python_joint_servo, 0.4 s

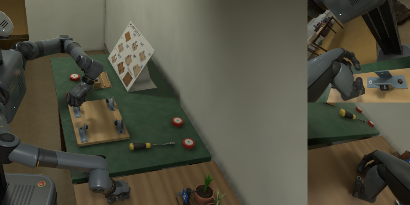R joints 62 81 -76 80 124 -42 -44, 627 -419 800, 1 1 -100, 77 64 1, 8, tips 17 29 107, 25 64 109, 6 44 74, -13 40 67. L joints 53 65 -44 126 120 -85 -65, 385 95 893, 1 0 -100, 70 71 0, 8, tips 17 -29 108, 25 -64 109, 6 -43 74, -13 -40 67. Torso joints 551. Base. Camera 644 -1416 2022, 7 81 -58, 100 -2 9
right.servo_j([1.080, 1.417, -1.320, 1.390, 2.156, -0.737, -0.766])
right.gripper.move(0.008)
right.move_thumb(0.017, 0.029, 0.107)
right.move_index(0.025, 0.064, 0.109)
right.move_middle(0.006, 0.044, 0.074)
right.move_ring(-0.013, 0.040, 0.067)
left.servo_j([0.925, 1.139, -0.764, 2.202, 2.090, -1.485, -1.132])
left.gripper.move(0.008)
left.move_thumb(0.017, -0.029, 0.108)
left.move_index(0.025, -0.064, 0.109)
left.move_middle(0.006, -0.043, 0.074)
left.move_ring(-0.013, -0.040, 0.067)
torso.move(0.551)
base.move(0.000, 0.000, 0.000)

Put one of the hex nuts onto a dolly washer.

right.servo_j([1.077, 1.413, -1.321, 1.385, 2.155, -0.735, -0.767])
right.gripper.move(0.001)
right.move_thumb(0.017, 0.033, 0.107)
right.move_index(0.025, 0.059, 0.109)
left.servo_j([0.925, 1.138, -0.764, 2.201, 2.089, -1.486, -1.131])
left.move_middle(0.006, -0.044, 0.074)
left.move_ring(-0.013, -0.040, 0.066)
